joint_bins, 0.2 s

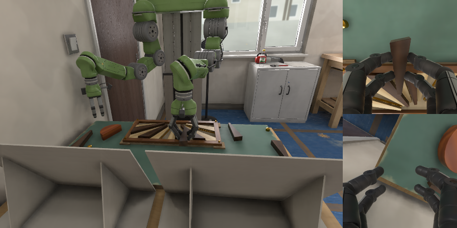R joints 31 -22 81 56 115 154 53, 421 -398 94, 0 0 -100, 85 52 0, 51, tips 19 -34 146, 18 34 146, -18 34 147, -18 -34 147. L joints -15 24 58 19 136 125 -120, 614 59 91, 1 0 -100, -2 -100 0, 21, tips 18 18 146, 18 -19 146, -18 -15 145, -18 15 145. Torso joints 695. Base. Camera 1261 111 472, -90 -14 -41, -13 99 -4

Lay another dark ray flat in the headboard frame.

128 128 128 128 128 128 128 103 128 128 128 128 128 128 128 128 128 128 128 128 110 96 157 138 122 139 124 13 128 128 128 128 128 128 128 128 128 128 128 128 128 128 128 128
